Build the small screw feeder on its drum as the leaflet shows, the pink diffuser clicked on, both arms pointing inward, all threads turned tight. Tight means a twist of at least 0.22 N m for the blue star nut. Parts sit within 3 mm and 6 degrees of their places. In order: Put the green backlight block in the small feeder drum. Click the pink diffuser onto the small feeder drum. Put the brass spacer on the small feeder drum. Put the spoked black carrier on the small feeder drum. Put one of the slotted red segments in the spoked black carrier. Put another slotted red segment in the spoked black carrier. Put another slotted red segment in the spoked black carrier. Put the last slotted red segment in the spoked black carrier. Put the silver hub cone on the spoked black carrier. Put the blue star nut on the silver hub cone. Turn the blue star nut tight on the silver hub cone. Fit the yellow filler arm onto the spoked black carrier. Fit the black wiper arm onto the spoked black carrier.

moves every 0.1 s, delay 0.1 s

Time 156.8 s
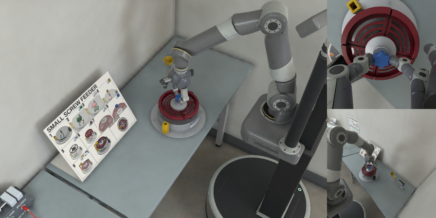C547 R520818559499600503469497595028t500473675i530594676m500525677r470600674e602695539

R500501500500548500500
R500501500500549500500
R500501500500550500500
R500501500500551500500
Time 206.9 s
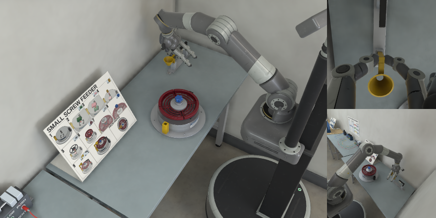C547 R516829651519596518584494446006t500484675i530620661m500513677r470620661e562729567

R500475499i500492506r500492506e508491499
R501474497500498500500i500492505r500492505
R501476486500489500500i500492505r500492505
R501478473500480500500i500493504r500493504
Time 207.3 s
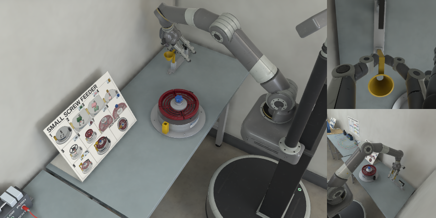C547 R516819650518596519585494447005t500485675i530609669m500513677r470610669e565725566

R501481462499473500500i500493504r500493504
R501484457499469499500
R500487454499467499500i500495502r500495502
R500488454499467500500
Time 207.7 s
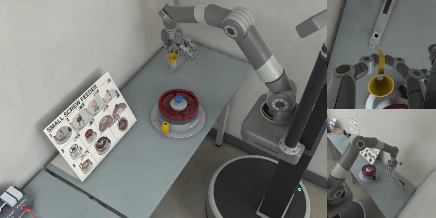C547 R516811635510597524599494485005t500485675i530601674m500513677r470601674e577710554

R499488453498467500500i500497501r500497501
R498489452498467499500i500496501r500496501
R497490452498468498500
R496491452498468499500
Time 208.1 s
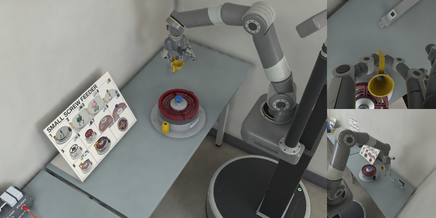C547 R516806614497597525593494537005t500485675i530596675m500513677r470596675e593700546

R495492453498467499500
R495492454498467499500
R494493454499467499500
R494494455499467499500
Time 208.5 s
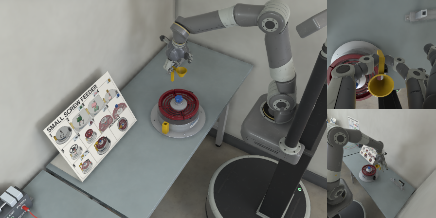C547 R513802592487597519562493578005t500485675i530594676m500513677r470594676e604695541

R494495456499467499500
R493495458499467500500
R493497459499467500500
R493498460499467500500
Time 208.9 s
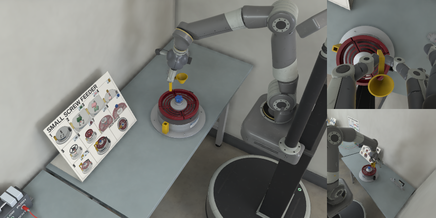C547 R511800575481597512522492597005t500485675i530594676m500513677r470594676e611693538

R493500461499467500500
R494501461499467501500
R494504463499467501500
R494507464499467501500
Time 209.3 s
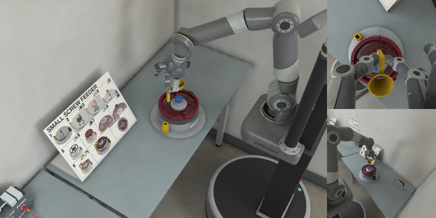C547 R508799554477597499464493593005t500485675i530594676m500513677r470594676e612693536

R494513465498467501500
R495519468498469501500
R496524478499478500500
R498524487499488500500
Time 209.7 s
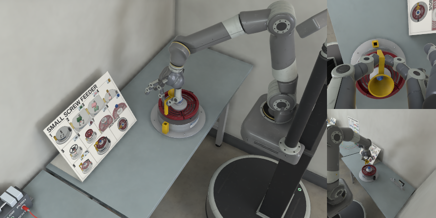C547 R505804539479597488427493568005t500485675i530594676m500513677r470594676e607694537

R500515494499495500500
R501504499
hold
hold
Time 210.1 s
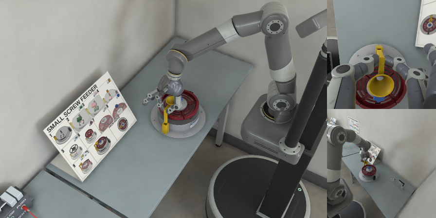C547 R505812534482597484416493554005t500485675i530594676m500513677r470594676e603695538

R500505500500500501500
R500510500501499502500
R500510500
R500508500
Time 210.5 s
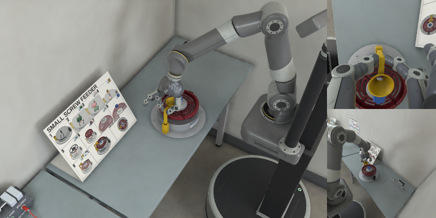C547 R505814534480597484416492554005t500485675i530594676m500513677r470594676e602696538

R501505500
hold
hold
hold
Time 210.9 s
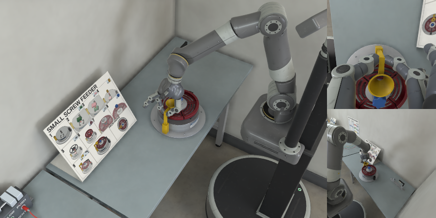C547 R505816534480597484416492554005t500485675i530594676m500513677r470594676e601696538

R500504500
R500509500
R500510500
R500508501
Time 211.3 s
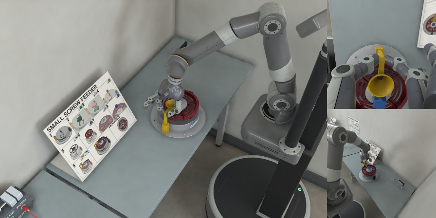C547 R505818534480597484416492554005t500485675i530594676m500513677r470594676e600696538

R500506500
R500504500
hold
hold
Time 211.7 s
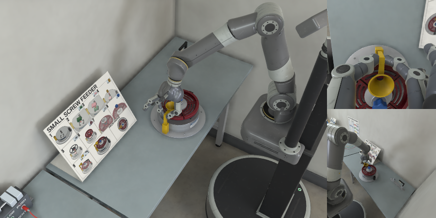C547 R505821534480597484416492554005t500485675i530594676m500513677r470594676e598697539

Rt500511495m500482492
Rt500501500m500499500
Rt500498500m500501500
Rt500497500m500502500
Rt500496500m500503500
Ri500502499m500503500r500502499
Rt500497500i500504498m500503500r500504498
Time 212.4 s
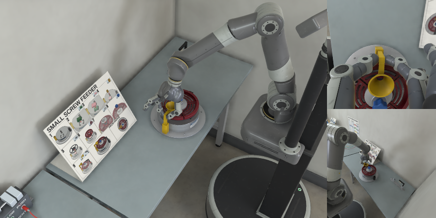C547 R505821534480597484416492554012t500481675i530594676m500516678r470594676e598697539

Ri500514493r500514493
Rt500498500i500522488m500502500r500522488
Ri500518489r500520488
Ri500514490r500514490
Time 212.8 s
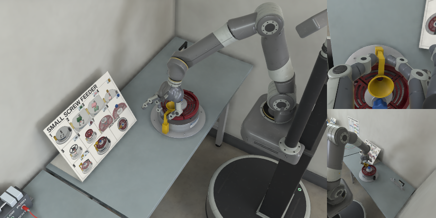C547 R505821534480597484416492554017t500479675i530607670m500519678r470607670e598697539

Ri500510492r500509493
Rr500506495
Rr500504497
R500493502t500497500i500502498m500503500
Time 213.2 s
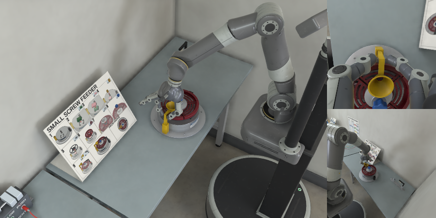C547 R505821534480597484416492554019t500478676i530623659m500520678r470624658e598697539

R501481505r500502498
R502473517
R503473535499501501500
R504480550498502501500
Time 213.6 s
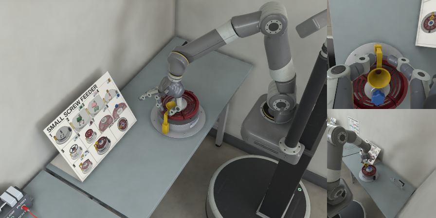C547 R505816536480597484416491554023t500476676i530624657m500522678r470624657e603695538

R507487557498502500500
R507492559
R508497558499501500500
R509499558499502500500
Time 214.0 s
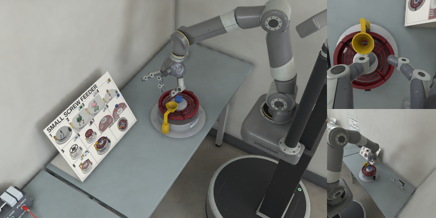C547 R508807562479596483418492556025t500475676i530624657m500523678r470625657e605695543

R510500559
R511501558500501500500
R512503558500502500500
R513503558
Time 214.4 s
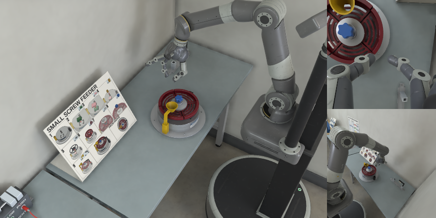C547 R511807585478596482419492557025t500475676i530624657m500523678r470625657e601698552

R514503558501501499500
R515503557
R515503557
R515503557501500500500
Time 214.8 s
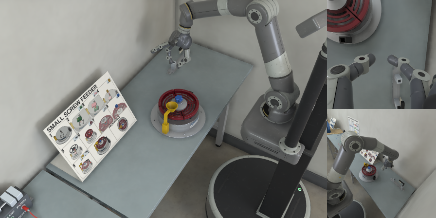C547 R518808614479596482419493559025t500475676i530624657m500523678r470625657e597702563

R516503557
R516504557501499499500
R516504557
R516504557501499500500
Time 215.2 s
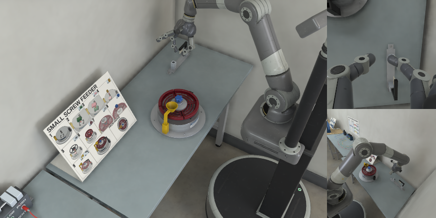C547 R525810640480596483419493558025t500475676i530624657m500523678r470625657e594710577

R516504557501498500500
R514506557
R513509557500499500500
R511511548500499500500
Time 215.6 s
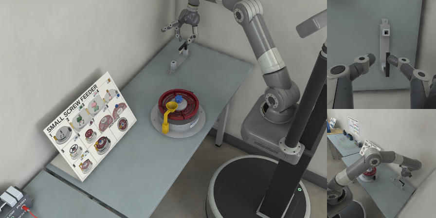C547 R531812666481597482417494556025t500475676i530624657m500523678r470625657e592724593

R508513535500499501500
R504510520
R501505507
R499501501501500500500
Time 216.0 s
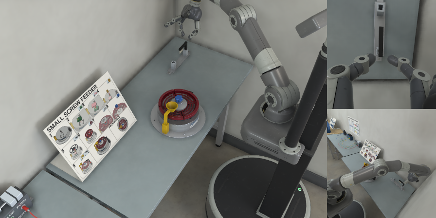C547 R535816681481596481416494555025t500475676i530624657m500523678r470625657e591740606

hold
R500500500
R500505499
R500513499
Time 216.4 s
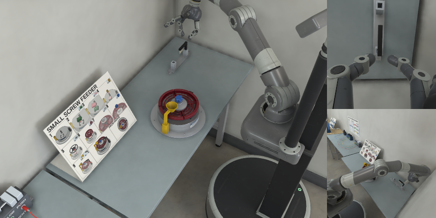C547 R535817682481596482416494555025t500475676i530624657m500523678r470625657e591740606

R499521500
R500525500
R500522499
R500514500
